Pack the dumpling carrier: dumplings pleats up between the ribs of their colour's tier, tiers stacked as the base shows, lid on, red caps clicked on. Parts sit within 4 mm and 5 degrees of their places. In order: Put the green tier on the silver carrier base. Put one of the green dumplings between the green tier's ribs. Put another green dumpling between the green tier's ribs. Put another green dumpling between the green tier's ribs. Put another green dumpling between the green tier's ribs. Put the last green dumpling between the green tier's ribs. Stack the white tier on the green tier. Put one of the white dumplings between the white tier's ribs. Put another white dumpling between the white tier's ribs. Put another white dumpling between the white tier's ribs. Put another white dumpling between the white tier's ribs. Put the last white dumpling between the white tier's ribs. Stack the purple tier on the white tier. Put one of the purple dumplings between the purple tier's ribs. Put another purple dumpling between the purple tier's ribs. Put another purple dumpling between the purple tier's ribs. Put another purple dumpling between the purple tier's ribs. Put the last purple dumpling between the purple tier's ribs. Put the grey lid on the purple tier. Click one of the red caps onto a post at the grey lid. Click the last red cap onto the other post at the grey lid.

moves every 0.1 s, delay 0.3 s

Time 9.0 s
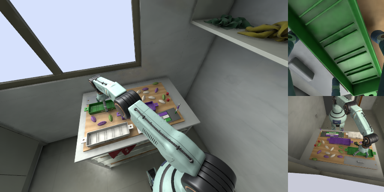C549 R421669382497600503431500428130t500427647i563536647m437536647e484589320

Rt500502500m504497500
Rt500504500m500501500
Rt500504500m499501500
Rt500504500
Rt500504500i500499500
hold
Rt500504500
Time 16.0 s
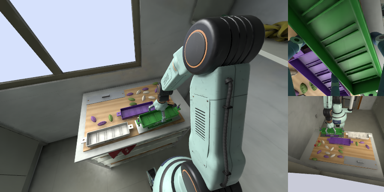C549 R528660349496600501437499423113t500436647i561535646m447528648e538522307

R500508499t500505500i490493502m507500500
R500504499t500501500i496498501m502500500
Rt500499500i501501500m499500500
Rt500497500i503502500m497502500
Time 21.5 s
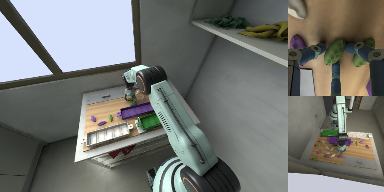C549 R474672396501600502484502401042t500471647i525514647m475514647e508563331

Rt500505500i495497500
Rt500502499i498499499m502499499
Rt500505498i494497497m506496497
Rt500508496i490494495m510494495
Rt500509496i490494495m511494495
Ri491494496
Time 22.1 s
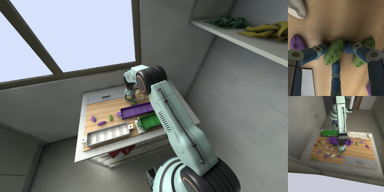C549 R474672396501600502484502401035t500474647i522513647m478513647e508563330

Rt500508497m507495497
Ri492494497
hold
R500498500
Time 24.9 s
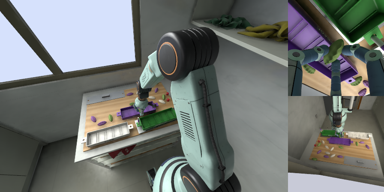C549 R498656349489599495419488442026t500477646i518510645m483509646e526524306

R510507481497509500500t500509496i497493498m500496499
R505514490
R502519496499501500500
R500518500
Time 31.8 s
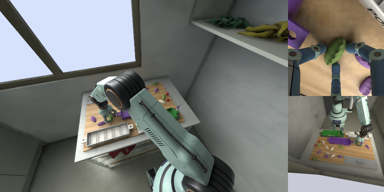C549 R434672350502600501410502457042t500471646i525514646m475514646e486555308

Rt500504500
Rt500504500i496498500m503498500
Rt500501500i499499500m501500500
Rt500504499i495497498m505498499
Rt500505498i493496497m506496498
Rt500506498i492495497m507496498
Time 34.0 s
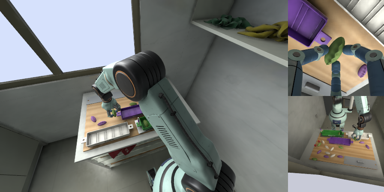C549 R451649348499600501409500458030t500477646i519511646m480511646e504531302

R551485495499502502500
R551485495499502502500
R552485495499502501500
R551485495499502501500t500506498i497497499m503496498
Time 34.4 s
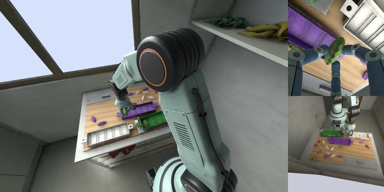C549 R474643345496600500408496460030t500477646i519511646m480511646e519520297

R551487495499502501500
R551492495499501501500
R545507496499501501500
R537523496499501501500
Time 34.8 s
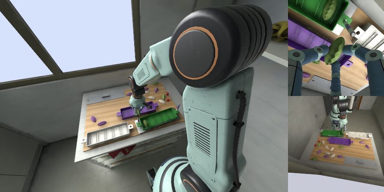C549 R496636343492600499407492463030t500477646i519511646m480511646e533512289

R525538498
R515546499500501500500
R507548499
R503544499
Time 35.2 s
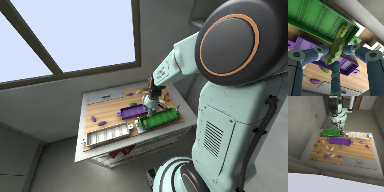C549 R514642341490599498407490465030t500477646i519511646m480511646e537513293

R500532499
R500520499
R500509500
hold
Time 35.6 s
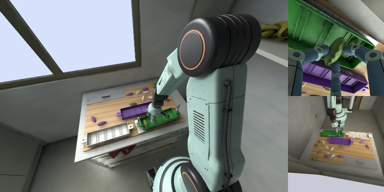C549 R517660340489599498407489465029t500477646i519511646m480511646e534520304

R500500500
hold
Rt500505498i498497499
R499504500
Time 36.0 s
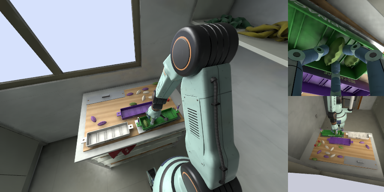C549 R517665340490599498407490465029t500477646i519511646m480511646e533523309

R499508499500499500500t500504498i500498499m502497499
Rt500503499i500499500m501498500
Rt500502499m500499500
Ri501500500m499500500
Rt500502499
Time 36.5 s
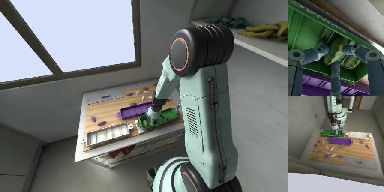C549 R516667340490599498407490465030t500477646i519511646m480511646e532525310

Rm499500500
Rt500501499
hold
Rt500501500m498500500
R501501499500499500500m499500500
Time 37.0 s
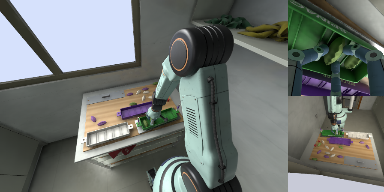C549 R516667340490599498407490465031t500476646i519511646m480511646e532525310

Rt500501500
R500500499t500499500i502500500m499501500
R500496500
R500492500
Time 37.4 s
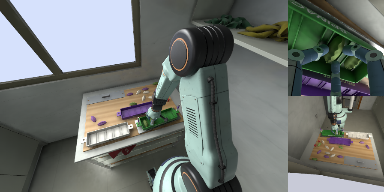C549 R517667340490599498407490464030t500477646i518512646m479511646e532525310

R500487500i503501501
R500484500t500499500
R500485500i502501501m499501501
R500490500
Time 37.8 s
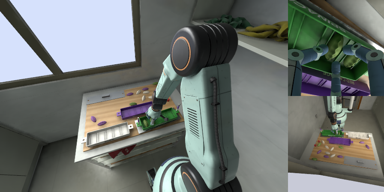C549 R517664340490599498407490464033t500475646i520512646m478512646e533523308

R500495500i501501500
hold
hold
R502495504500501500500t500497500i503502500m498501500
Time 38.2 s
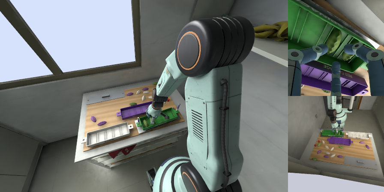C549 R517659340490599498407490464036t500474646i522513647m477513647e534520304

R504490510500503500500
R510491522499506499500m498501500
R516495534499509498500
R521500543499511497500
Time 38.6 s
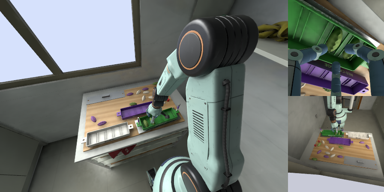C549 R517658341490599498407490465038t500473646i523514646m477514647e534519303

R523504547500512496500
R524506549500513496500
R523505548500513497500
R523505549500513497500
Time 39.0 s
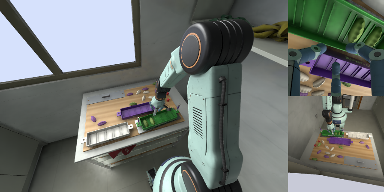C549 R526657359493600498402493481042t500471646i525515646m475514647e538524310

R523505549501513497500
R523505549501513497500
R523505547501513497500
R521505544501512497500
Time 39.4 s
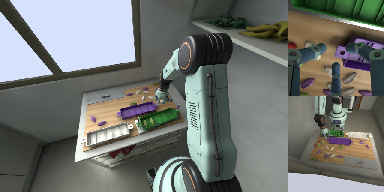C549 R537659380497600498400497501042t500471646i525515646m475514647e542534322

R518504540501510497500
R514503530501507498500
R509503518501505499500
R505501508
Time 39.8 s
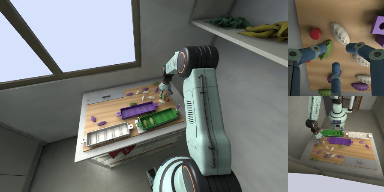C549 R546660400501600498402502518042t500471646i525515646m475514647e545546332

hold
hold
hold
R499502500500498500500
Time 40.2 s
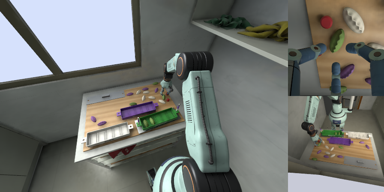C549 R549661405502600499403502523042t500471646i525515646m475514647e547549334

R499505499500496500500
R499508498500493500500
R498510498500491500500
R498511498500491500500
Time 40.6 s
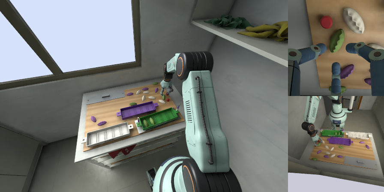C549 R549662405502600499402502521042t500471646i525515646m475514647e547549334

R499511499500493500500
R500513499500496500500
R500515499
R500513500
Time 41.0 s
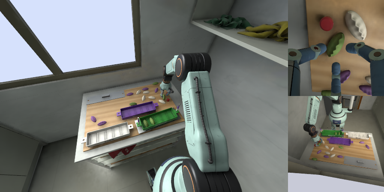C549 R548667404502600499400502508042t500471646i525515646m475514647e546552335

R500509501
hold
hold
Rt500504500i496498500m505497500
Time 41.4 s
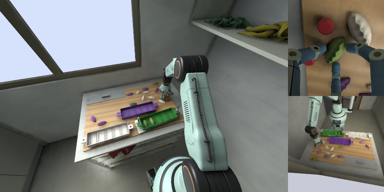C549 R548672404502600499400502507042t500471646i525515646m475514647e546554337

hold
Rt500504500i496498500
Rt500499500i496497500m501499500
Rt500503499i497498499m505497498
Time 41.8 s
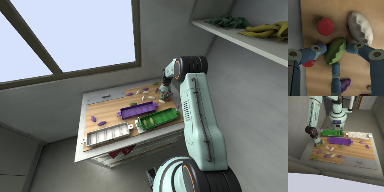C549 R548672404502600499400502507038t500473646i524514647m477513647e546555337

Rt500506498i493495497m509495496
Rt500510497i491494496m511494495
Rm508494496
Rt500506498i496497498m502496499
Rt500506498i498497499
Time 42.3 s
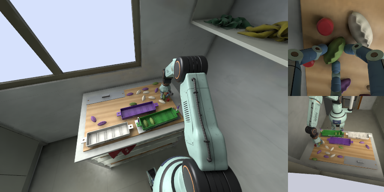C549 R548672404502600499400502507031t500475646i520512646m482511646e546555337

Ri499497499
Rm501496499
R500497500
R500492500
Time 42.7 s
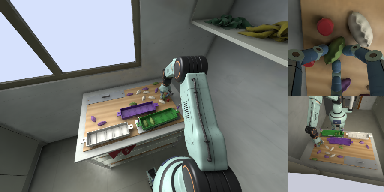C549 R548672404502600499400502507028t500476646i518511645m483511645e546555337

R499486498
R498483494500499500500t500507498i499496499m502495499
R494483482500496501500
R491486469500493502500
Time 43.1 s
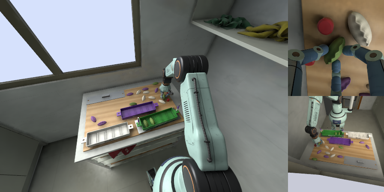C549 R548670403502600499400502507028t500476646i518511645m483510645e546553336

R488487460500491503500
R485489454500490503500
R485490452500490503500
R485490452499490503500
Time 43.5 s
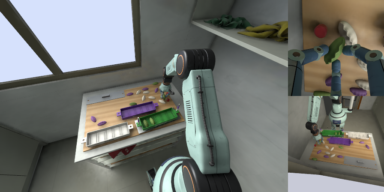C549 R545663394500600500400500499027t500476647i518511645m483510646e545541328

R485490451499490503500t500507497i499495499m500496499
R485490452500490503500
R485490452500490504500
R485492453500490504500
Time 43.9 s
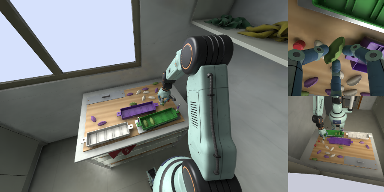C549 R538659373496600500401496484027t500476646i518511645m483510646e542528316

R487498459500491503500
R490504467500493502500
R494514480499496501500
R498521491499498501500
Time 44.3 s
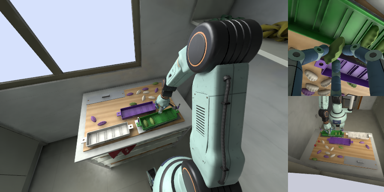C549 R531655352491600501405491469027t500477646i518510645m483510646e541520305

R499521498
R500516500
R500509500
hold
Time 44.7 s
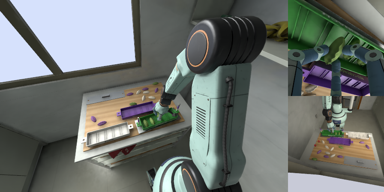C549 R529662345489599499407490464027t500477646i518510645m483510646e540522309

hold
hold
R500504500t500506497i499496499
R500508500499499499500t500505498i500497499
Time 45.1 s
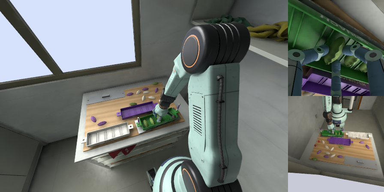C549 R529665345489599499407489464027t500477646i518510645m483510646e539524311

Rt500504499i501498500m499498500
R499502500499500500500t500503499i501499500
Rt500502499m499499500
R500500500i502500500
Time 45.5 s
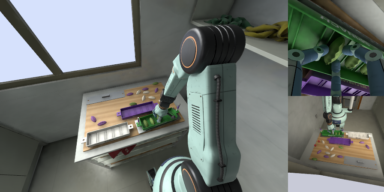C549 R529667345490599498407490464027t500476646i519511645m483510646e539525312

Rm499500500
Rt500502500i501500501
Rt500500501i500501500m500501500
Rt500499501
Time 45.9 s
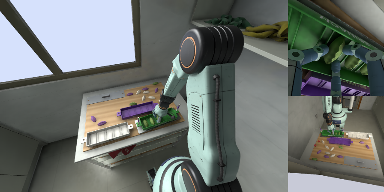C549 R529667345490599498407490464028t500477646i520511646m482510646e539525313

Ri499500500m501500500
Rt500499500i500500501m499501500
Rt500498500i502501501m497502501
Rt500497500m496503500
Ri502501500
Ri502501500m496502500
Ri503501500m495502501
R500497500i503502500
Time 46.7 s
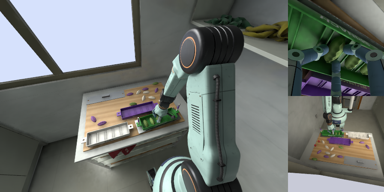C549 R529667345489599498407489464031t500475646i520512646m481512646e539525313

R500492500i504502501m494502502
R500487500m495501502
R500484500i501500500m499500500
R500485500i499499500m502499500
R500490500
